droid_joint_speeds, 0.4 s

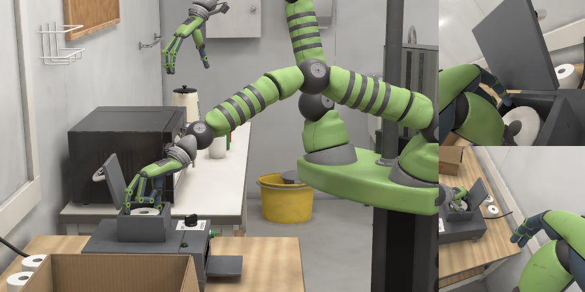R joints 6 -10 7 105 -21 49 3, 514 -348 489, 0 0 -100, 100 0 0, 118, tips 15 -28 141, 23 110 144, 6 110 144. L joints -48 78 -47 59 -16 14 54, 860 -113 169, 32 0 -95, -95 0 -32, 63, tips 15 14 143, 15 -95 144, 7 -34 81. Torso joints 519. Camera 1889 1363 780, -64 -73 -24, -75 66 -2

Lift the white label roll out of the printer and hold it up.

[0.00, 0.00, 0.00, 0.00, 0.00, 0.00, 0.00, 0.00, 0.000, 0.000, 0.000, 0.000, 0.000, 0.000, 0.000, 0.000, 0.000, 0.00, 0.06, -0.03, -0.01, 0.02, -0.04, 0.03, 0.47, 0.000, 0.000, 0.000, 0.000, 0.000, 0.000, 0.000, 0.000, 0.000, 0.000]
